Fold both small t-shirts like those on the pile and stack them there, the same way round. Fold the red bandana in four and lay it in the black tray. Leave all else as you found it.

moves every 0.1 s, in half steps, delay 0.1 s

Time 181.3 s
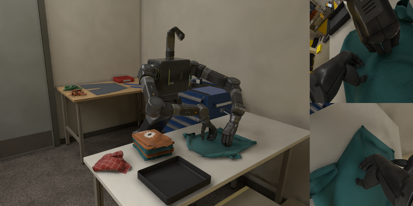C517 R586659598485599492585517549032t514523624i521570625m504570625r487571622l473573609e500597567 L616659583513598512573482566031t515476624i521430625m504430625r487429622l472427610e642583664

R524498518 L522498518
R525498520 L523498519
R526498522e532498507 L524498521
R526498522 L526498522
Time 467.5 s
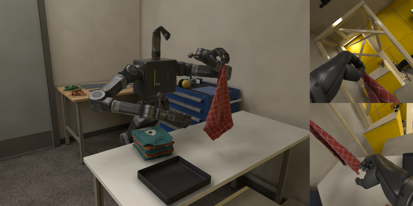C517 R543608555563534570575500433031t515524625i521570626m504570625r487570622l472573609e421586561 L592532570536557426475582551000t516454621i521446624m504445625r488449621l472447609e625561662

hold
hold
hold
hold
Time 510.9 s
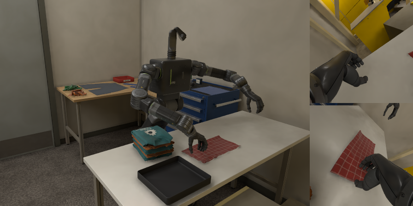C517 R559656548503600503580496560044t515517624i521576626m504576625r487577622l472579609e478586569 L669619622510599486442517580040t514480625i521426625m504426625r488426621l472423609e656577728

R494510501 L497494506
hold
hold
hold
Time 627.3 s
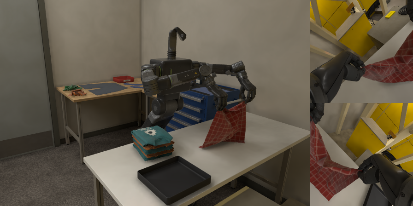C517 R590593558501600500575499434000t517546622i521558626m504554625r487551621l472553610e494563564 L642592595500600500454500589000t518454621i523441626m504446624r487448622l472447609e657559690

R491462468500516500500 L509466483500490500500
R491464468500516500500 L509468483500490500500
R492466470498514501500 L509468483500490500500
R490468471499514503500 L510470485499490498500e493480479
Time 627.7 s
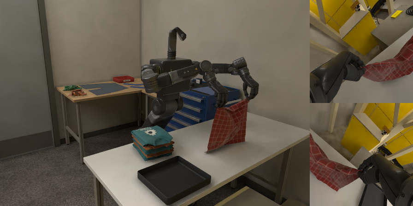C517 R589587551501600500568499426000t517546622i522558626m504554625r487551621l472553610e495560564 L644586591500600500448500586000t518454621i523441626m504446624r487448622l472447609e656556685

R491470473501514502500 L508472486500490500500e493478483
R492472474500512500500 L506474487500490500500
R492470474500510500500 L506474487500492500500
R493478479500510500500 L505480488499494498500
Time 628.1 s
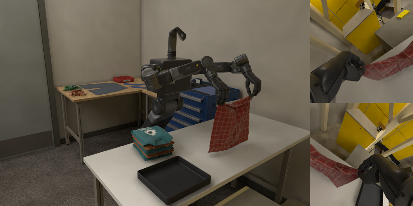C517 R587581546500600500561500421000t517546622i522558626m504554625r487551621l472553610e496556564 L646581588500600500443500582000t518454621i523441626m504446624r487448622l472447609e655552682

R495484487
L500492500500498500500
L499498503
hold
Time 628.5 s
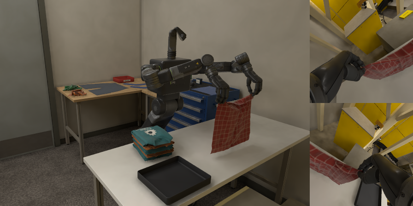C517 R587579544500600500559500419000t517546622i522558626m504554625r487551621l472553610e497556564 L646580587500600500441500581000t518454621i523441626m504446624r487448622l472447609e654551681

hold
hold
hold
hold
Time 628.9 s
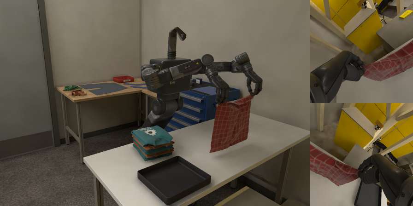C517 R587579544500600500559500419000t517546622i522558626m504554625r487551621l472553610e497556564 L646580587500600500441500581000t518454621i523441626m504446624r487448622l472447609e654551681

hold
hold
hold
hold
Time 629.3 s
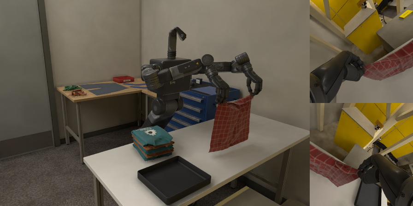C517 R587580544500600500559500419000t517546622i522558626m504554625r487551621l472553610e496556564 L646580587500600500441500581000t518454621i523441626m504446624r487448622l472447609e654551681

hold
hold
hold
hold
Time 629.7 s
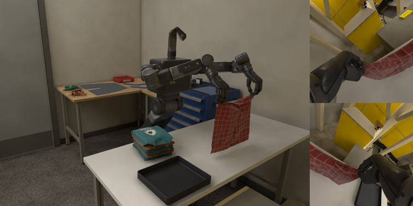C517 R587580544500600500559500419000t517546622i522558626m504554625r487551621l472553610e496556564 L646580587500600500441500581000t518454621i523441626m504446624r487448622l472447609e654551681

hold
hold
hold
hold
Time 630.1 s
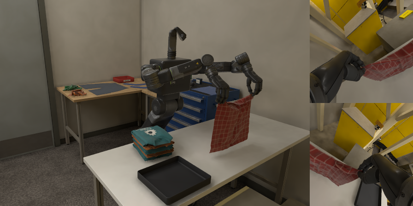C517 R587580544500600500559500419000t517546622i522558626m504554625r487551621l472553610e497556564 L646580587500600500441500581000t518454621i523441626m504446624r487448622l472447609e654551681

hold
hold
hold
hold
hold
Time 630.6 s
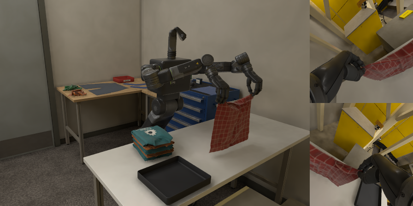C517 R587580544500600500559500419000t517546622i522558626m504554625r487551621l472553610e497556564 L646580587500600500441500581000t518454621i523441626m504446624r487448622l472447609e654551681

hold
hold
hold
hold
R505498493 L505498493
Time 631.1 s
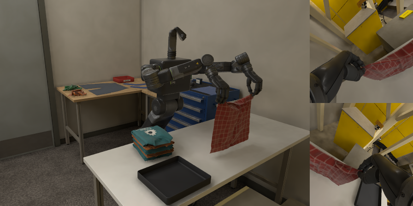C517 R587580544500600500559500419000t517546622i522558626m504554625r487551621l472553610e497556564 L646580587500600500441500581000t518454621i523441626m504446624r487448622l472447609e654551681

R509498483 L511498487
R512500477 L514500480
R512502477 L516502479
R510504478 L516504479
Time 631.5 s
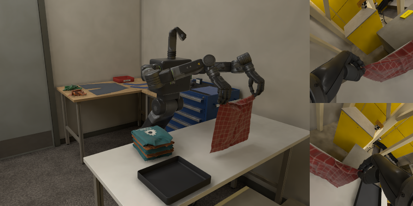C517 R589580540500600500559500419000t517546622i522558626m504554625r487551621l472553610e499556565 L649580583500600500441500581000t518454621i523441626m504446624r487448622l472447609e653552678

R510506478 L514506480
R511510480 L515510482
R512516481 L513516483
R507520492 L507520492
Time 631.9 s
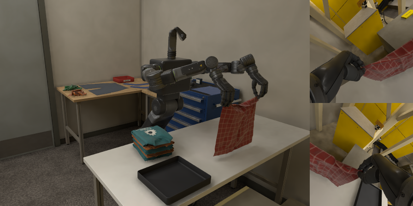C517 R592582535500600500559500419000t517546622i522558626m504554625r487551621l472553610e502557565 L652583579500600500441500581000t518454621i523441626m504446624r487448622l472447609e652553675

R498520504 L496520505497500499500
R486518520497500499500 L486518520
R477516532496500498500 L478516531
R473518537e467510496 L474516536499500498500
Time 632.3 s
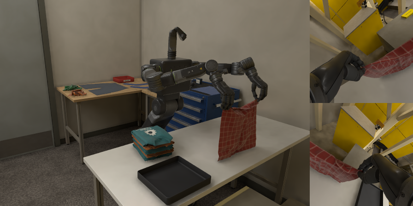C517 R590587538501600499559499419000t517546622i522558626m504554625r487551621l472553610e499559564 L651587582500600499441501581000t518454621i523441626m504446624r487448622l472447609e653556678

R473518537e470506496 L473518537499500498500
R475518533499500498500 L473520534499500498500
R475518533 L475520533497500499500e509508525
R476520535497500499500 L476518535496500498500e510506529
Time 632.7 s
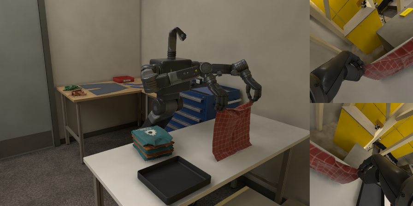C517 R585591544502600498559497419000t517546622i522558626m504554625r487551621l472553610e492561564 L646591588502600498442503581000t518454621i523441626m504446624r487448622l472447609e656558684

R476520535497500499500 L476516535e509504527
R476518535 L476518535499500498500
R473522534499500498500 L476522535499500498500
R475524533 L475524533
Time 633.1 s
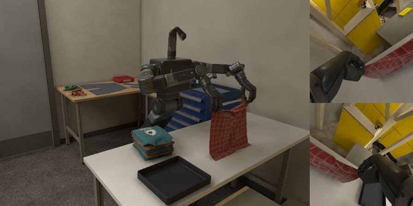C517 R581595551503600496559495419000t517546622i522558626m504554625r487551621l472553610e487564564 L641595595503600496442505581000t518454621i523441626m504446624r487448622l472447609e657559689

R477524532499500498500 L477524532
R478526531 L476526530498500501500
R477528532 L477528532
R478528531 L478528531
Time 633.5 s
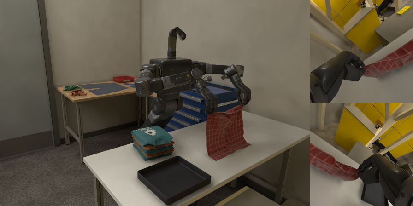C517 R576601557504600496559494419000t517546622i522558626m504554625r487551621l472553610e483567564 L637601601503600495442506581000t518454621i523441626m504446624r487448622l472447609e658562693

R478528531498500501500 L478528531499500498500
R477528529 L477530529
R477530529499500498500 L477530529
R477530529 L477530529
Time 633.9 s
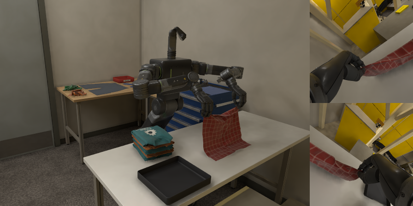C517 R572607563504600495559493419000t517546622i522558626m504554625r487551621l472553610e479570565 L633607606504600495442507581000t518454621i523441626m504446624r487448622l472447609e659566697

R477530529 L479528528
R480528530 L478530531e501510513
R479528528 L479528528e503506512
R479528528e486512504 L479528528
